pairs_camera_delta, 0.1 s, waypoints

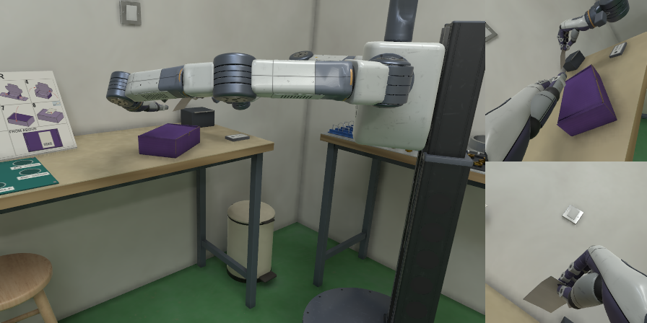R -201 -267 1420, -74 30 60, -39 -92 -1, 0, tips 15 39 124, 21 50 125, 4 51 125, -12 46 120, -28 49 109. L -288 -103 1131, -1 77 64, -6 64 -76, 28, tips 55 -104 74, 27 -141 100, 4 -153 102, -18 -145 97, -39 -120 88. Camera 1186, 3 -95 -31

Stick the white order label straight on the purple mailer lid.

R: position x=-7 y=+10 z=-27 rotation rx=+0.1 ry=-3.7 rz=-1.2 grip=+1 thumb thumb_x=+1 thumb_y=+10 thumb_z=-4 index index_x=-1 index_y=-8 index_z=-2 middle middle_x=+0 middle_y=-3 middle_z=-2 ring ring_x=+0 ring_y=+0 ring_z=+0 little little_x=+0 little_y=+0 little_z=+0 | L: position x=+0 y=+0 z=+0 rotation rx=+0.6 ry=+0.0 rz=-0.1 grip=-1 thumb thumb_x=+0 thumb_y=+0 thumb_z=+0 index index_x=+0 index_y=-3 index_z=-3 middle middle_x=+0 middle_y=+0 middle_z=+0 ring ring_x=+0 ring_y=+0 ring_z=+0 little little_x=+0 little_y=-3 little_z=-3
